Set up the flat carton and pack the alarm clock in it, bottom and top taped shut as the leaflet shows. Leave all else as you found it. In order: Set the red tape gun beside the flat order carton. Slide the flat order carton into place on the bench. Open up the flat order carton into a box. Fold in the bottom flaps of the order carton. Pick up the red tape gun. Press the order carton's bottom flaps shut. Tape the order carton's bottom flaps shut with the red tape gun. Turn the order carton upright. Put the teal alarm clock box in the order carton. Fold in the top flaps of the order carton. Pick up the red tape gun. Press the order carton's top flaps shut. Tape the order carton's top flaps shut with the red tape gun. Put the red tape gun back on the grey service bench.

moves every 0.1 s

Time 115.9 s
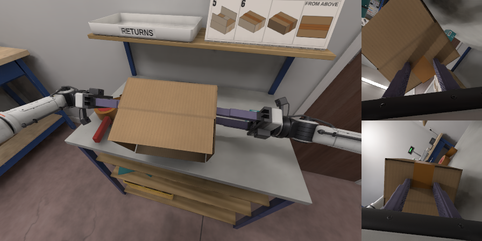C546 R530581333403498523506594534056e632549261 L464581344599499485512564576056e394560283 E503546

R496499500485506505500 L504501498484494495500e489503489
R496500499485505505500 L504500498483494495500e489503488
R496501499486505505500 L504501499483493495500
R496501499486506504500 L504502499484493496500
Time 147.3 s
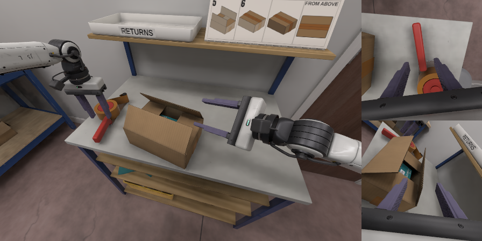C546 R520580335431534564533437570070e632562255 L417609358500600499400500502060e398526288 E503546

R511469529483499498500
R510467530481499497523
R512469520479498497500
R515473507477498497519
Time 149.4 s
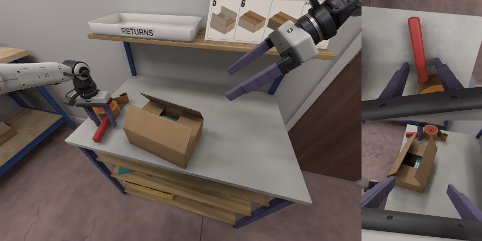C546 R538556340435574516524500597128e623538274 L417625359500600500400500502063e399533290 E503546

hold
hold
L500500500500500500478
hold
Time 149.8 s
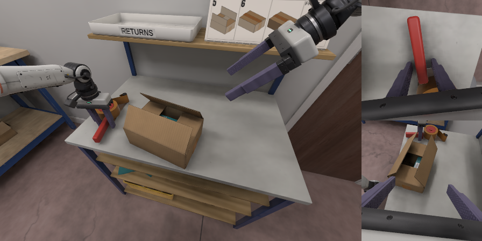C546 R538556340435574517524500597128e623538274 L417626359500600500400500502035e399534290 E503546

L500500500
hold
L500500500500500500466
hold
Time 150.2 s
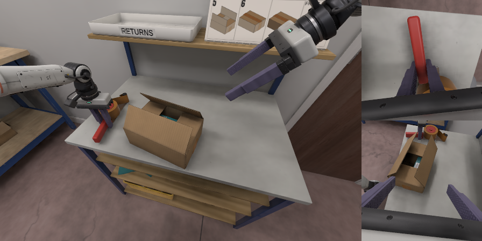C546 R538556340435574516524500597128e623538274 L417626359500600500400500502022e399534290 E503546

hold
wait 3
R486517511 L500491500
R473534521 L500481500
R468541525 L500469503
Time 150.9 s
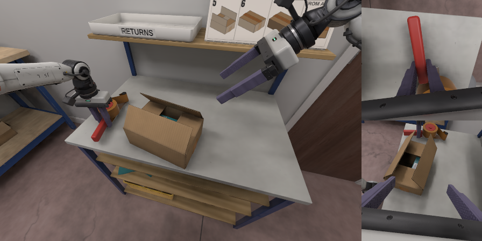C546 R532563344435574516524500597128e619541278 L417622358500600499400500502022e399532290 E503546

R471537523 L501460501501499498500
R482523514 L508454500502495489500
R494508505 L516452498501490480500e484488485
L523450496500488476500e484491484
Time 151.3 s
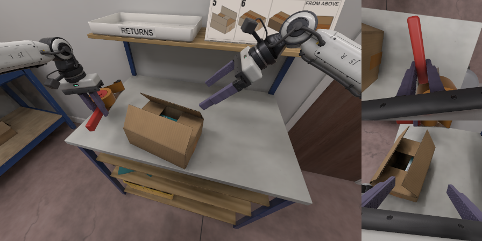C546 R524574350435574516524500597128e613545283 L419607358511599500401511497022e395527285 E503546

L530450495499487475500e484495484
L535452492497486475500e485498486
L538453491496486475500e486498486
L540454490495487476500
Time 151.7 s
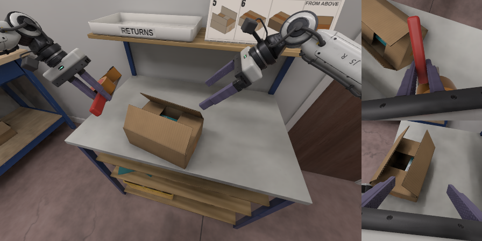C546 R524573350435574516524500597128e613545283 L435583355551586503418550474022e388525279 E503546

L541455490494487477500
L542457489492486477500
L542458488491486477500
L542460487490486477500
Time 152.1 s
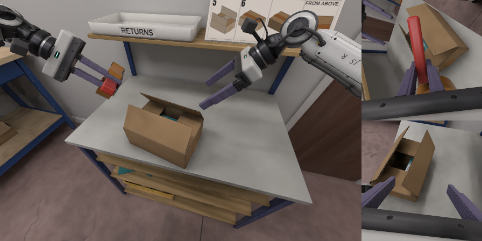C546 R524573350435574516524500597128e613545283 L453565350577564507447570452022e383526273 E503546

L541462487489486478500
L541464487488487479500
L541465487487487479500
L540466486486487479500e492501487
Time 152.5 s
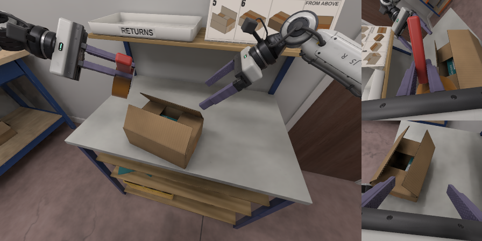C546 R524573350435574516524500597128e613545283 L472549345591537515483570431022e378529266 E503546

L538467486485487480500
L538468486484487481500
L538468486484487482500
L537469486483487482500
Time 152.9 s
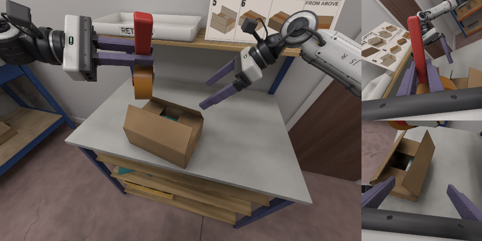C546 R524573350435574516524500597128e613545283 L489534339595514528517552416022e376529263 E503546

L537470486482488482500
L537471486481488483500
L537471485481488484500
L537472485480488485500
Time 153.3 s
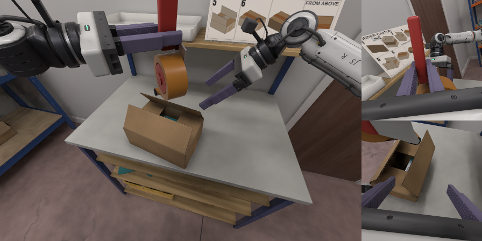C546 R524573350435574516524500597128e613545283 L505521333590499543543519412022e379524266 E503546

L538472485480488485500
L538472485480488485500
L539473484479488486500
L539472483478488487500
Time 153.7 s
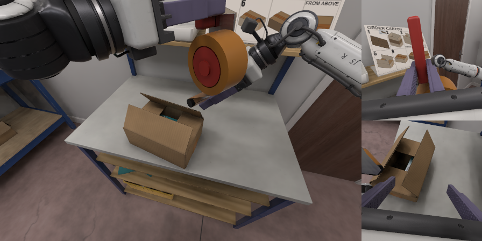C546 R524573350435574516524500597128e613545283 L519511327581496558557485419022e393510277 E503546

L537474483480488488500
L523484489488492493500
hold
hold
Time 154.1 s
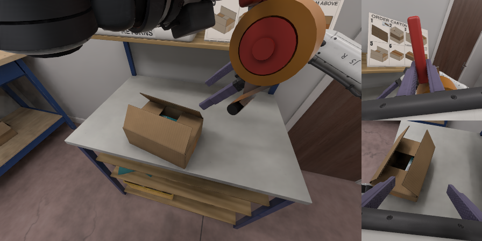C546 R524573350435574516524500597128e613545283 L532503322572501570564460434022e408497282 E503546

hold
hold
L501499500499500499500
Le500498499 B500500504
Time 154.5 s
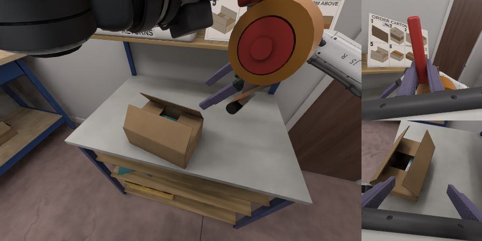C546 R524573350435574516524500597128e613545283 L532503322572500569564460434022e408498282 E503546

B500500517
B500500533
R498500500 L497499500500500499500 B500500549
B500500559
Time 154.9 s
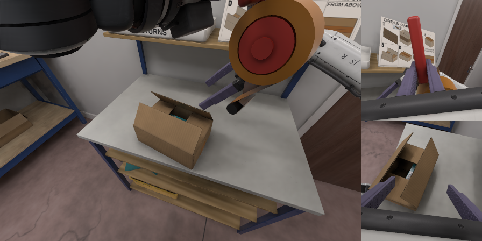C546 R524573350435574516524500597128e613545283 L532503322572500569563460434022e408498282 E503546

R498500500 B500500564
B500500564
B500500559
B500500549
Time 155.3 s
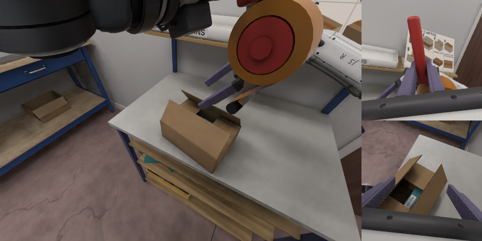C546 R524573350435574516524500597128e613545283 L531503322572500569563460434022e408498281 E503546

B500500534
R502500500 B500500517
R503500499 L502499500
hold
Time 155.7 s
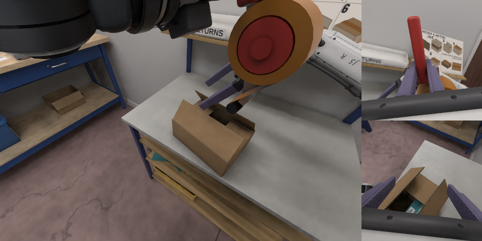C546 R524573351435575516524500597128e613545283 L531503322572500569563460434022e408498282 E503546

hold
R499500500
hold
hold
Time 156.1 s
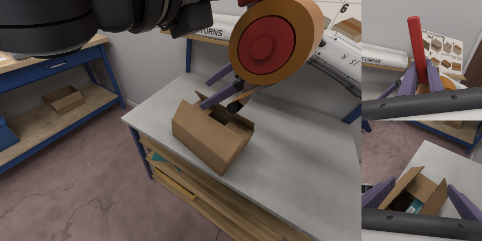C546 R524574350435574517524500597128e613545283 L532503322572500569563460434022e408498282 E503546

R497500502 L498499503
R495502504500499500500 L496499505
R494513505500498500500
R494526505500497500494
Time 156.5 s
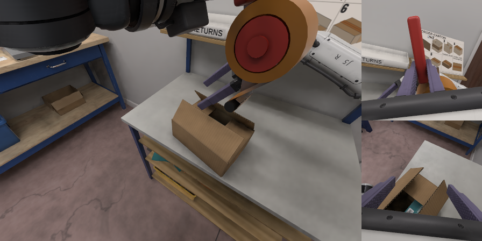C546 R523576352435574515523500597128e611546284 L531503323572500569563459434022e407499282 E503546

R494531506500496500500
R495530506500495500480 L500499500
R495527505500493500500
R497526504500492500481
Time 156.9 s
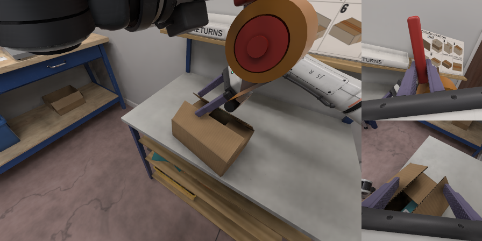C545 R520588354433574510515500599108e607552287 L531503324572500569563460434022e407499282 E503546

R497526503500492499500
R499526502500493499491
R500526502500494499500
R500526500500496499500
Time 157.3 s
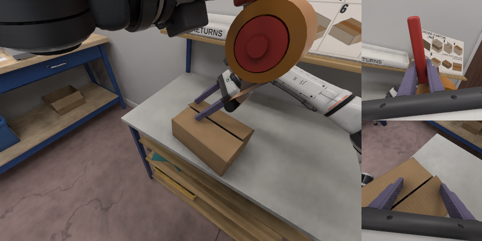C545 R519596355432573503504500600090e602556289 L531503324572500569563460434022e407499282 E503546

R500520501499498498500
R501512501499499498500
hold
hold
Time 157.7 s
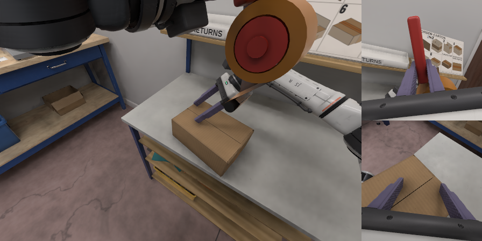C545 R519598356432573501502500600090e601557290 L531503324572500569563460434022e407499282 E503546

hold
L500500502
L500500503
L501500504
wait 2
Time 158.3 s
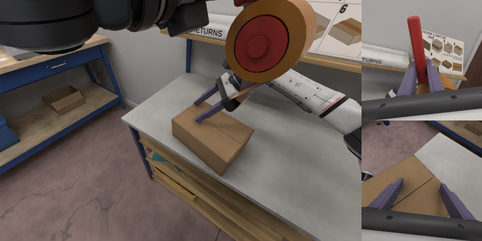C545 R519598356432573501502500600090e601557290 L531503324572500569563460434022e407499282 E503546

hold
L513519498
L526539494e534510525
L532548493500500500500e544513528
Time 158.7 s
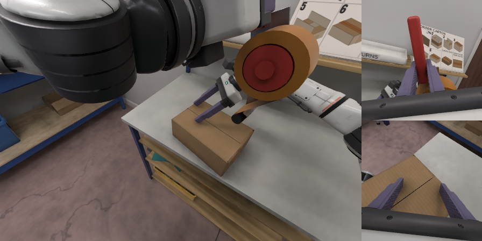C545 R519598356432573501502500600090e601557290 L538513322572499570563460434022e414501288 E503546

L532546493501500502500e545516526
L531545494503500504500e547517522
L532545495505500505500e548516517
L532546494505500506500e548520514
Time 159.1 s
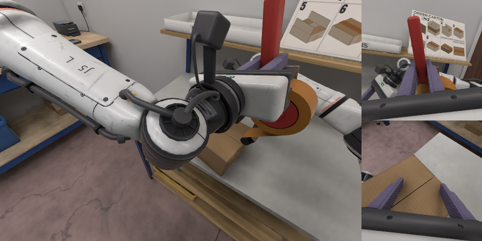C545 R519598356432573501502500600090e601557290 L552533319571499570566468432022e435508298 E503546

L531546493505501506500e548521509
L530545491506501506500e547520505
L529546490507500507500e547522502
L526547490508500508500e546524498
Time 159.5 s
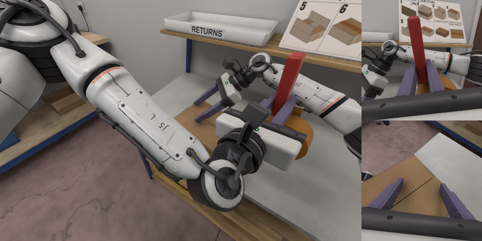C545 R519598356432573501502500600090e601557290 L565554315571498570569483430022e457518301 E503546

L521545492508500509500e538520496
L506529501507500508500e517507497
L492511511504500506500
L489501513502500503500
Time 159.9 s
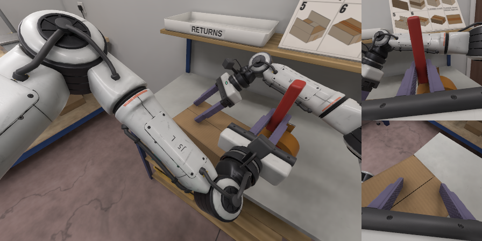C545 R519598356432573501502500600090e601557290 L567564315572499570569495428022e466522300 E503546

R501512500 L494499508501500501500
L497500506
L497498505
L497494505
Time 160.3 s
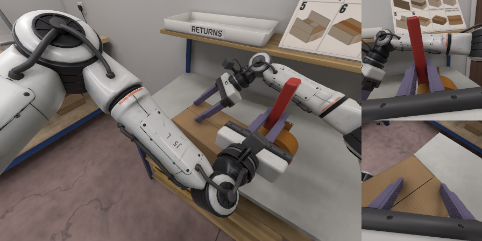C545 R519598356432573501502500600090e601557290 L567563316572499569569494428022e464523301 E503546

L498490504
L498486504
L498484504e496484497
L497482505502499501500e496483496
